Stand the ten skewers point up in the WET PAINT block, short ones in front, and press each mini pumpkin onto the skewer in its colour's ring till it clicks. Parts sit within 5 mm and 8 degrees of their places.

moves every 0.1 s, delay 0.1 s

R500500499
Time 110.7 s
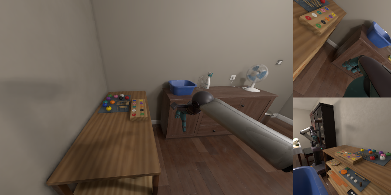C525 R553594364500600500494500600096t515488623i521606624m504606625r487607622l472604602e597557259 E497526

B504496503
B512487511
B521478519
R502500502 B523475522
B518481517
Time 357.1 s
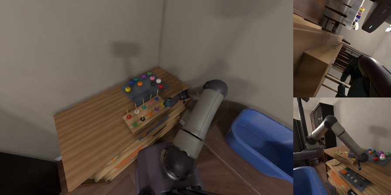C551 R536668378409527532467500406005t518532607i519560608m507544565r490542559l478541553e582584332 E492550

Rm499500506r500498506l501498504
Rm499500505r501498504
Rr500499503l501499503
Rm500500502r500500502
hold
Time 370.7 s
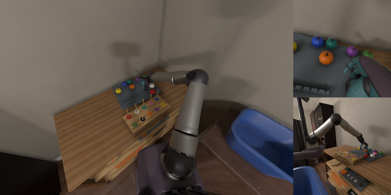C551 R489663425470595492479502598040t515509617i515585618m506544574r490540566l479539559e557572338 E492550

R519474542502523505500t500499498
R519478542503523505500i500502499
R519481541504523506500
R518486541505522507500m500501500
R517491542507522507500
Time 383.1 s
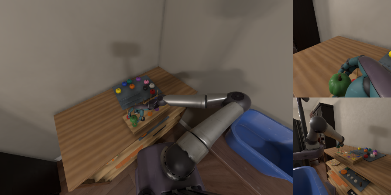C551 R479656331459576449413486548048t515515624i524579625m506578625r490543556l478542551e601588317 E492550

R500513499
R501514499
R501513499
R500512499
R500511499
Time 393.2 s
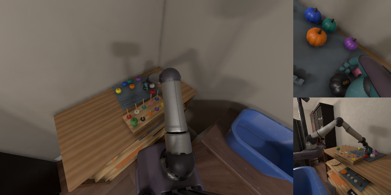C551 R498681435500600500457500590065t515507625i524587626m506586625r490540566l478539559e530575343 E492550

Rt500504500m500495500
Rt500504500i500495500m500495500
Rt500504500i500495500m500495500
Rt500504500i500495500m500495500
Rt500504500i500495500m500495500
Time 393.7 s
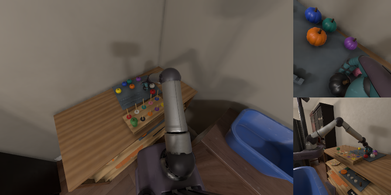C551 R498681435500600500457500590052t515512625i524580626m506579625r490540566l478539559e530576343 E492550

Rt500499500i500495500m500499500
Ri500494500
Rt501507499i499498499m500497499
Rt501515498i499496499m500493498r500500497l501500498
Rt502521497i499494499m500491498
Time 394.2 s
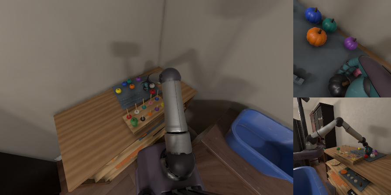C551 R498681435500600500457500590049t515512624i524576625m506576625r490540566l478539559e530576343 E492550

R500498499t501518498i499492499r500500497l501500497
R500493499t501518498i499490499m500490498r500500497
R500486499l500500498
R501480499r500500497l500500498
R501477499e494488493
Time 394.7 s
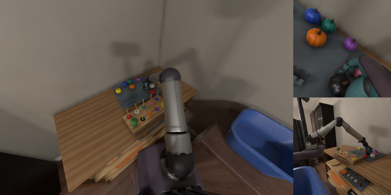C551 R498679435500600500457500590047t515514624i524576626m506576625r490540561l479540556e529574342 E492550

R501481499t501519497r500501497l500501498
hold
Rr500501498l500501498
hold
hold
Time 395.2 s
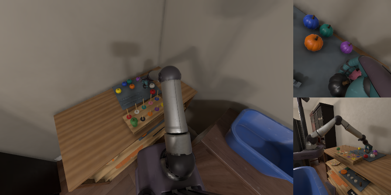C551 R498674435500600500457500590047t515514624i524575626m506576625r490541557l478541552e528571341 E492550

R501488496500498500500r499501499l500501498
R500475492500496500500
R500458484500493500500
R500447477500490500500r500502499
R499442468500488500500
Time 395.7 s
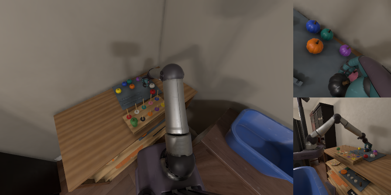C551 R498664431500600500452500588047t515514624i524575626m506576625r490542556l478542551e531564336 E492550

R499442461500487500500
R498445454500487500500
R498449449500486500500
R497455444499485500500
R498461439499485500500
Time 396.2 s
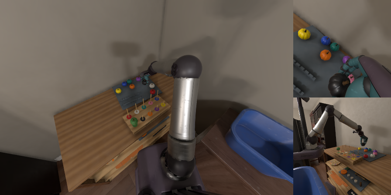C551 R497643414500600501437499577047t515514624i524575626m506576625r490543556l478542550e538548320 E492550

R497468435499484500500
R497475432499484500500
R497484429499484500500
R497492428499484500500
R497500427499484501500
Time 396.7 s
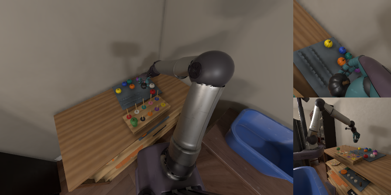C551 R496633388501600501422500562047t515514624i524575626m506576625r490543556l478542550e544536301 E492550

R497506428499484501500
R497514429499484500500
R497520431499483500500
R497527433499483500500
R498531437500483500500e500497486
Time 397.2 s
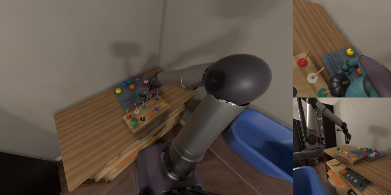C551 R494639360500600500410500543047t515514624i524575626m506576625r490543556l478542550e545532287 E492550

R498533446500484500500e503500497
R499533457500486500500e506503507
R499530471499490500500
R500525481499493500500
R500516490
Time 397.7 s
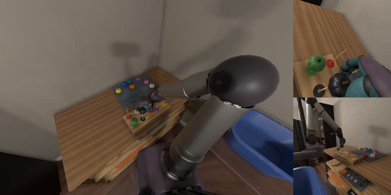C551 R494651344500600500404500526047t515514624i524575626m506576625r490543556l478542550e548533289 E492550

hold
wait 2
R501500499
hold
R501502499
R500506500
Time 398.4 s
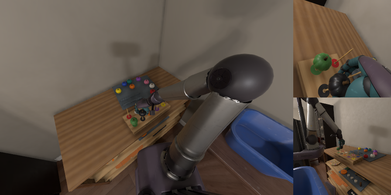C551 R494653343501600500403501525047t515514624i524575626m506576625r490543556l478542550e549534291 E492550

R500510500
R500512500
R501513500
R501514499
R501514499
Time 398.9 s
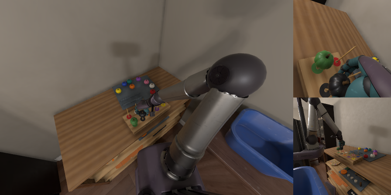C551 R494658343500600500403501525047t515514624i524575626m506576625r490543556l478542550e552536297 E492550

R500513499
R500512499
R500510499
R500508499
hold
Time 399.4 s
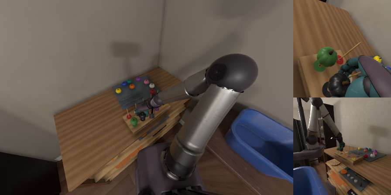C551 R493663343500600500403500525046t515514624i524575626m506576625r490543556l478542550e554539302 E492550

hold
hold
R501503499
hold
R501504499
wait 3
Rt500509499i500496499m500495499
Rt501500500i500500501m500499500
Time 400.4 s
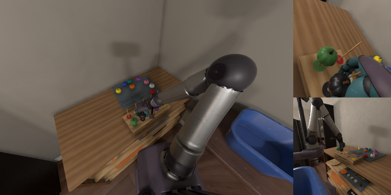C551 R493663343500600500403500525046t515514624i524575626m506575625r490543556l478542550e555539303 E492550

Rt500498500i500502500m500502500
Rt500496500i500504500m500505500
Rt500490500i500512499m500513500r500499502l500499501
Ri500513500m500513500r500496504l501498505
Rr500499505l500499504
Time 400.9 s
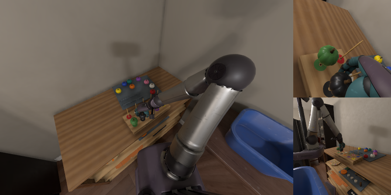C551 R493664343500600500403501525062t515507624i524584626m506584625r490543557l478541551e555540304 E492550

Rt500498500r500499503l501498504
Rr500501504l500499504
Rl501499504
Rr500501503
Rr500500502
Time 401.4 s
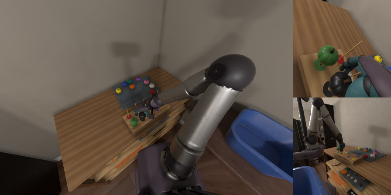C551 R493664343500600500403501525072t515503624i524590626m506590625r490541563l479539558e555540304 E492550

Rl500500501
Rr500499501
Rr500499501
hold
R501497499
R500487500
R500473502
R498454506
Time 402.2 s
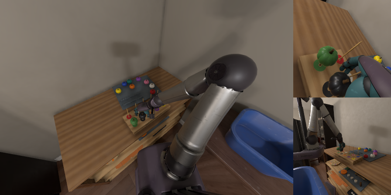C551 R493661343500600500403500525072t515503624i524590626m506590625r490540566l479539559e553538300 E492550

R497439511
R495429517500501501500
R494426522
R492425527500502500500
R491426532500503500500
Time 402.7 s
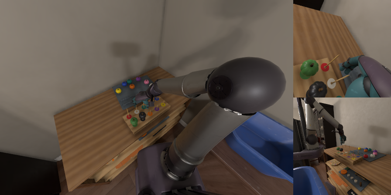C551 R491635351500600500403500526072t515503624i524590626m506590625r490540566l479539559e543530281 E492550

R489429538500504500500
R488433543500505500500
R486439550500505500500
R484446556500506500500
R482457562500506500500
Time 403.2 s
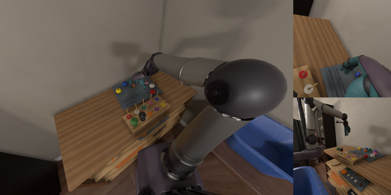C551 R486609368500600500405500532072t515503624i524590626m506590625r490540566l479539559e542531284 E492550

R480468568500507500500
R479484572500507500500
R478499574500508501500
R479516572501507501500
R479529569501507501500
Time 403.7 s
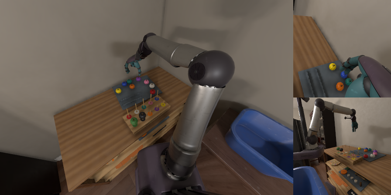C551 R477602396500600499409500541072t515503624i524590626m506590625r490540566l479539559e541540309 E492550

R481541564501507500500
R482549559501507500500
R484557553501506500500
R485562549501505500500
R487566544501505500500
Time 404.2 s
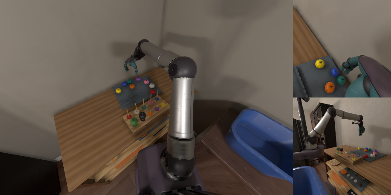C551 R470621420500600499412501548072t515503624i524590626m506590625r490540566l479539559e533557330 E492550

R488569541502505500500
R490571536502505500500
R491573532501505501500
R493573528501504501500
R494570523501504501500
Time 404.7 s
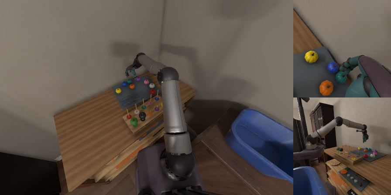C551 R465650435500600499416500554072t515503624i524590626m506590625r490540566l479539559e526578344 E492550

R496560517501503500500
R497546511
R499528506
hold
hold
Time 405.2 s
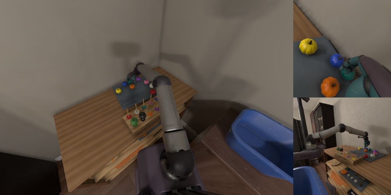C551 R464667440500600500417500556072t515503624i524590626m506590625r490540566l479539559e522591349 E492550

R501500499
hold
hold
R501499499
hold
R502499499
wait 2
R500508499
R499518500
R498528500
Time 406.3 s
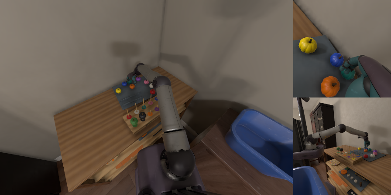C551 R464669440500600500417500556072t515503624i524590626m506590625r490540566l479539559e522593349 E492550

R498531501
R498529500
R498523500
R499514500
hold
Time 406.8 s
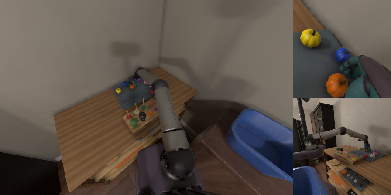C551 R463680440500600500417500556072t515503624i524590626m506590625r490540566l479539559e521600351 E492550

hold
Rt500505500i500496500m500495500
hold
Rt500505500m500495500
Rt500505500i500496500m500495500
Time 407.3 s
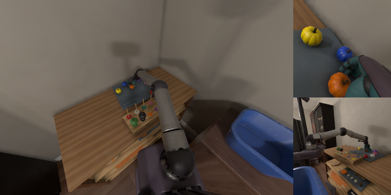C551 R463681441500600500417500556064t515507624i524587626m506586625r490540566l479539559e521601351 E492550

Rt500505500i500496500m500495500
Rt500505500i500496500m500495500
Rt500504500i500496500m500495500
Rt500504500i500495500m500495500
Rt500499500i500495500m501500500
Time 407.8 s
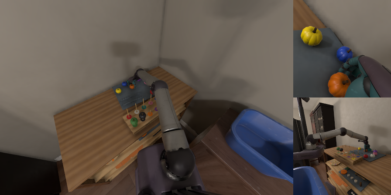C551 R463681441500600500417500556053t515512624i524581626m506580625r490540566l479539559e521601351 E492550

Ri500494500m500501500
Rt500503500i499499500m500498500
Rt501512499i499497499m499494499r500500498l500501499
Rt501519498i499494499m500491498r500500497l501500497
Rt501519498i499492499m500491498
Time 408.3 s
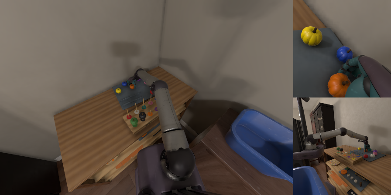C551 R463681441500600500417500556050t515513624i524578625m506578626r490540565l478539559e521601351 E492550

R501498499i499490499m500490498r500500497l501501497
R501493499r500500497l501500497
R501486499t501518497l500500498
R501479499r500500497l500500498
R501476499
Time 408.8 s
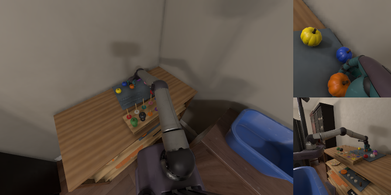C551 R463679441500600500417500556049t515514625i523578626m506578625r490540560l479539555e521599350 E492550

R501482498t500519497r500501497l500501498
R501489499
hold
R501498499i500491499r499501499l500501499
hold
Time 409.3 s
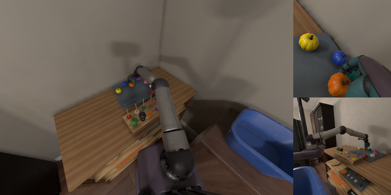C551 R463674441500600500417500556049t515514624i524578626m506578625r490541557l479541552e521596350 E492550

hold
R503489494r500501499l500501499
R506478488
R512463478500499500500
R517454469500498500500
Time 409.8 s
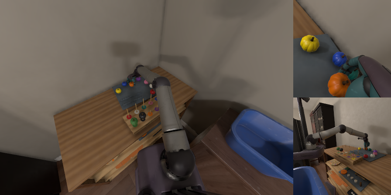C551 R464669438500600500417500556049t515514624i524578626m506578626r490542556l478542551e524589348 E492550

R521450461500497500500
R523450456500497500500
R525451453500497500500
R526453451499497500500
R528455449499497500500
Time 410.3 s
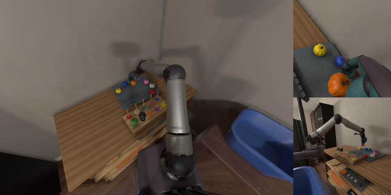C551 R472649421500600501415500553049t515514624i524578626m506578626r490542556l478542551e535564336 E492550

R529458448499497500500
R530461446499497500500
R530465444499497500500
R531469443499497500500
R532474441499497500500
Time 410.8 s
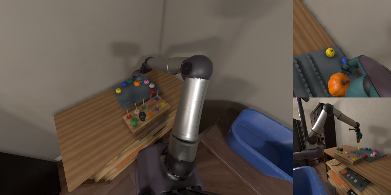C551 R484634401500600501413500550049t515514624i524578626m506578626r490542556l478542551e546546318 E492550

R533479440499497500500
R533486438499497500500
R534495438499496500500
R533505438500496500500t502519497r500501500
R532518440500496500500
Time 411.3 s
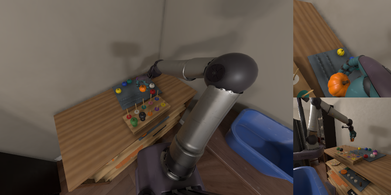C551 R497630377500600501411500546049t515514624i524578626m506578626r490543556l478542551e552536295 E492550

R530528444499497500500
R526538451499497500500
R522543459499497500500
R516542469
R511536479
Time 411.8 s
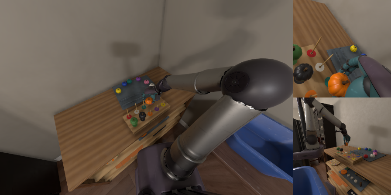C551 R507644359500600500409500542049t515514624i524578626m506578626r490543556l478542551e556534288 E492550

R507530487500499500500
R504525492
R503517495
hold
hold
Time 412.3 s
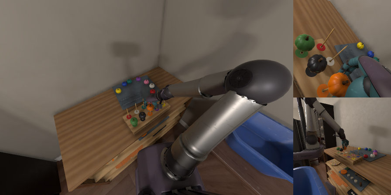C551 R509653355500600500409500541049t515514624i524578626m506578626r490543556l478542551e562537293 E492550

hold
hold
R500504499
R499508500
R499511499
R500512500
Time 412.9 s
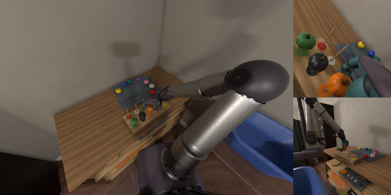C551 R509655355500600500409500541049t515514624i524578626m506578626r490543556l478542551e563539295 E492550

R500513499
R500514499
R500513499
R501512499
R501511499
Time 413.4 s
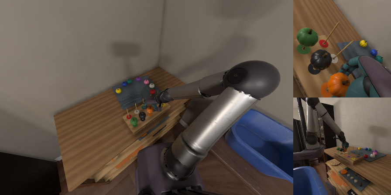C551 R508661355500600500409500541049t515514624i524578626m506578626r490543556l478542551e567542300 E492550

R501509499
R500506499
hold
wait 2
Rt500509499i499495499m500495499
Rt500500501i500499500m500499500
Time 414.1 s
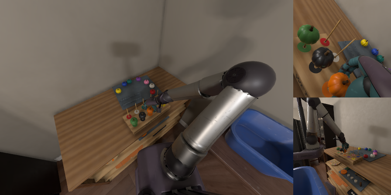C551 R508663355500600500409500541049t515513624i524578626m506578625r490543556l478542551e568543302 E492550

Rt500498500i500502500m500502500
Rt500497500i500505500m500505500
Rt500491500i500512500m500512500r500499502l500499501
Rt500491500i500511500m500511500r500500504l501498505
Rt500494500r500499504l500499503
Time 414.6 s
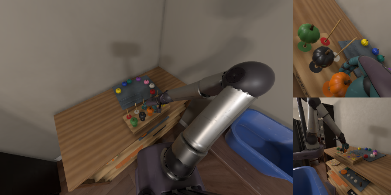C551 R508663355500600500409500541068t515505625i524588626m507588625r490542558l478541552e568544302 E492550

Rr500497504l501498506
Rr500498504
Rr500498504
Rr500500502l500500502
Rt500501500r500500502
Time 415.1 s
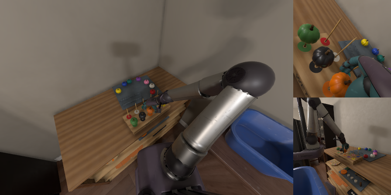C551 R508663355500600500409500541072t515503625i524591626m507590625r490540565l478539559e568544302 E492550

Rr500500502
Rr500500502
hold
hold
hold
R500500500
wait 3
R500487500
R499473501
R498454505e469474465
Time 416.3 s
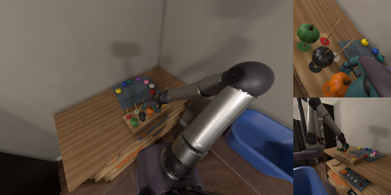C551 R508662355500600500409500541072t515503625i524591626m507590625r490540566l479539559e567542300 E492550

R497441509e461472458
R495432516500502501500
R492428522500503502500
R490428528500506503500
R488430533499508504500
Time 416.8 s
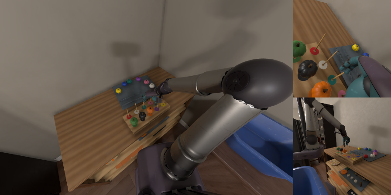C551 R507638361499600501410499543072t515503625i524591626m507590625r490540566l479539559e552532284 E492550

R487434539499510505500
R486437545499511506500
R485442551500513507500
R484448556500514507500
R483458562500515508500
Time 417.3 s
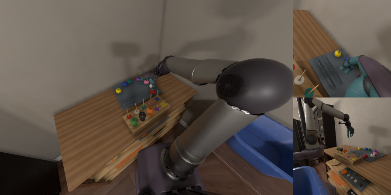C551 R501613378492600500417493556072t515503625i524591626m507590625r490540566l479539559e550532287 E492550

R482467567500516508500
R482479571501517509500
R482490573501518509500
R483504573501518509500
R484516572501518509500
